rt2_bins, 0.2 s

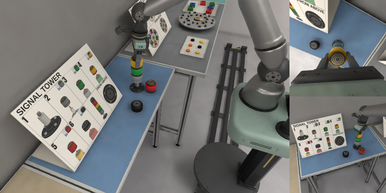R 599 57 169, 8 4 -100, 50 -87 0, 55. Camera 282 805 736, 25 -67 -70, -93 -36 1

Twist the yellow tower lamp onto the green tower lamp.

0 128 128 128 128 128 47 142
